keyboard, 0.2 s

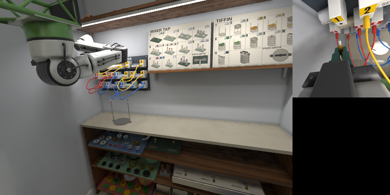R -446 11 1147, -13 83 55, 92 30 -25, 13. Base. Camera 476, -2 26 97, 100 7 0

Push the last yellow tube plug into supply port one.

> d13 f3 w27 i1 e4 j3 x13
